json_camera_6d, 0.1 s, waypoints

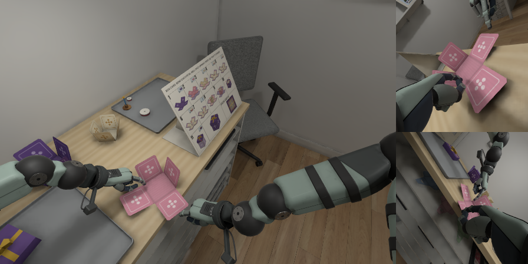R 2 262 559, -9 61 79, -89 -41 22, 0, tips 28 66 79, 24 92 102, 5 34 54, -8 31 49. L -233 193 628, 0 70 72, -79 44 -43, 0, tips 28 -65 79, 24 -92 102, 4 -34 54, -8 -31 50. Base. Camera 611, 0 -70 -72
{"right": {"position": [0.002, 0.262, 0.559], "rotation": [-0.454, 0.681, -0.575, -0.887, -0.407, 0.218], "gripper": 0.000, "thumb": [0.028, 0.066, 0.079], "index": [0.024, 0.092, 0.102], "middle": [0.005, 0.034, 0.054], "ring": [-0.008, 0.031, 0.049]}, "left": {"position": [-0.233, 0.193, 0.628], "rotation": [0.617, 0.564, -0.549, -0.787, 0.443, -0.430], "gripper": 0.000, "thumb": [0.028, -0.065, 0.079], "index": [0.024, -0.092, 0.102], "middle": [0.004, -0.034, 0.054], "ring": [-0.008, -0.031, 0.050]}, "base": [0.000, 0.000, 0.000]}

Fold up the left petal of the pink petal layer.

{"right": {"position": [0.001, 0.261, 0.559], "rotation": [-0.459, 0.679, -0.573, -0.884, -0.412, 0.221], "gripper": 0.000, "thumb": [0.027, 0.065, 0.079], "index": [0.024, 0.092, 0.101], "middle": [0.005, 0.033, 0.054], "ring": [-0.008, 0.032, 0.050]}, "left": {"position": [-0.234, 0.191, 0.629], "rotation": [0.614, 0.563, -0.553, -0.789, 0.440, -0.428], "gripper": 0.000, "thumb": [0.028, -0.065, 0.080], "index": [0.024, -0.093, 0.102], "middle": [0.004, -0.033, 0.054], "ring": [-0.008, -0.031, 0.050]}, "base": [0.000, 0.000, 0.000]}
